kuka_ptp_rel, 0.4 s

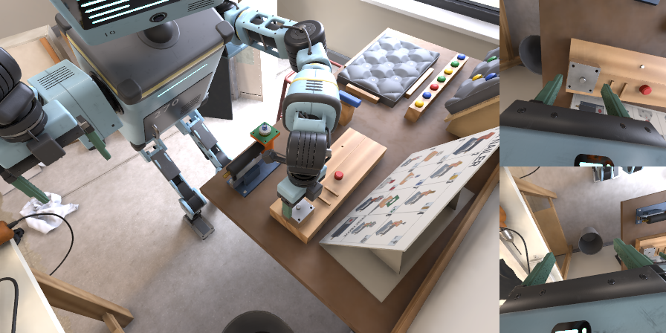R joints 38 132 24 113 -39 97 -147, 340 -344 363, 0 0 -100, 0 100 0, 110. L joints 131 1 -101 60 104 -86 55, 592 -14 109, -1 -1 -100, 4 100 -1, 73. Torso joints 346. Base. Camera 787 -312 768, -45 37 -82, 71 69 -8

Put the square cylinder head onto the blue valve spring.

L: PTP_REL {A1 -0.43, A2 -0.06, A3 -0.14, A4 0.07, A5 -0.30, A6 0.36, A7 0.12}
